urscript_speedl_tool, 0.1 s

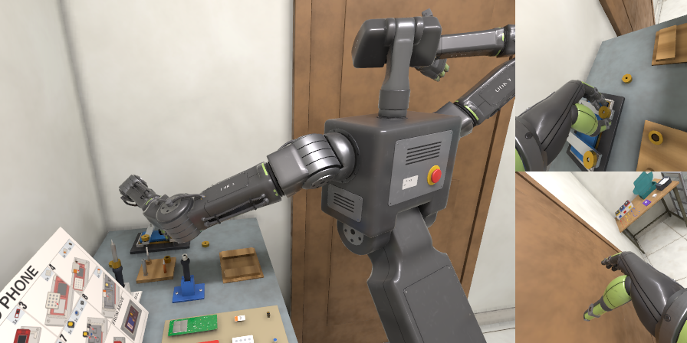R 548 -7 1075, 7 15 99, 97 20 -10, 96, tips 15 -12 123, 21 106 124, 4 106 125, -13 107 122, -28 104 102. L -303 519 917, -1 100 0, -60 -1 -80, 24, tips 16 -26 124, 24 -66 125, 6 -65 125, -10 -42 56, -22 -41 51. Base. Camera 578, -1 32 95, 100 2 0

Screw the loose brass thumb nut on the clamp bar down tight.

speedl(in_tool([0.001, 0.000, -0.009, 0.00, 0.00, 0.00]), a=5) # right
rq_move(0) # right
set_thumb([0.000, 0.000, 0.000]) # right
set_index([0.000, 0.000, 0.000]) # right
set_middle([0.000, 0.000, 0.000]) # right
set_ring([0.000, 0.000, 0.000]) # right
set_little([0.000, 0.000, 0.000]) # right
speedl(in_tool([0.004, 0.011, 0.000, -0.01, -0.01, -1.76]), a=5) # left
rq_move(167) # left
set_thumb([0.000, 0.000, 0.000]) # left
set_index([0.000, 0.000, 0.000]) # left
set_middle([0.000, 0.000, 0.000]) # left
set_ring([0.001, 0.005, 0.031]) # left
set_little([-0.002, 0.005, 0.015]) # left
set_base([0.000, 0.000, 0.00])
